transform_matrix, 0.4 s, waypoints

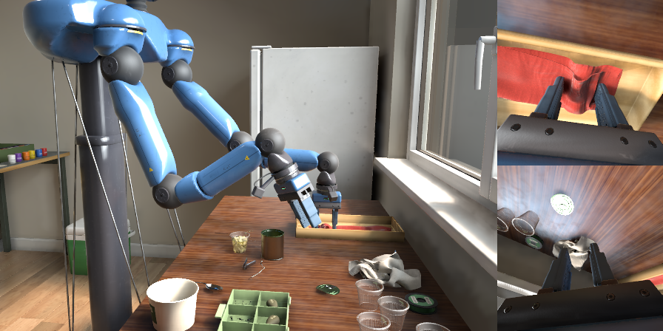R 598 -276 900, 46 0 -89, -57 76 -30, 31. L 642 75 770, 0 0 -100, -100 -3 0, 48. Base. Camera 619 -1282 1215, -17 97 -17, 98 17 0
right matrix: -0.677 -0.571 0.463 0.598 -0.644 0.765 0.002 -0.276 -0.355 -0.297 -0.886 0.900; gripper: 0.031
left matrix: 0.034 -0.999 0.001 0.642 -0.999 -0.034 -0.001 0.075 0.001 -0.001 -1.000 0.770; gripper: 0.048
base: 0.000 0.000 0.000

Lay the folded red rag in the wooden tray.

right matrix: -0.677 -0.572 0.463 0.598 -0.644 0.765 0.002 -0.276 -0.355 -0.297 -0.886 0.900
left matrix: 0.034 -0.999 0.001 0.634 -0.999 -0.034 -0.001 0.075 0.001 -0.001 -1.000 0.768; gripper: 0.062
